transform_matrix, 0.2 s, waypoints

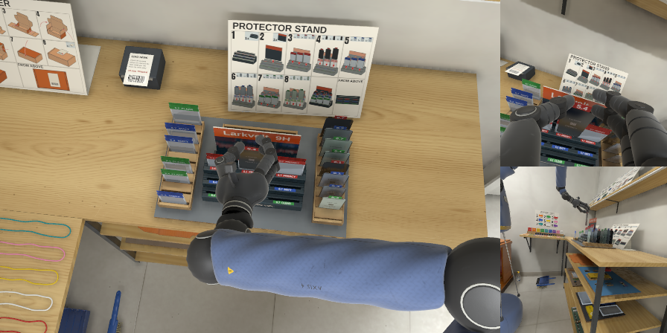R 873 -108 1205, 88 -23 -42, -12 -96 26, 29, tips 0 -27 176, 15 24 177, -15 25 178. Base. Camera 447 -66 2200, 36 -3 -93, -10 -100 0
matrix: 0.460 -0.123 0.879 0.873 0.178 -0.958 -0.227 -0.108 0.870 0.261 -0.419 1.205; gripper: 0.029; thumb: 0.000 -0.027 0.176; index: 0.015 0.024 0.177; middle: -0.015 0.025 0.178
base: 0.000 0.000 0.000

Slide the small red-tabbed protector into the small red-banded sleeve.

matrix: 0.456 -0.119 0.882 0.899 0.178 -0.959 -0.221 -0.065 0.872 0.257 -0.416 1.215; gripper: 0.026; thumb: 0.000 -0.025 0.175; index: 0.015 0.024 0.178; middle: -0.015 0.022 0.177
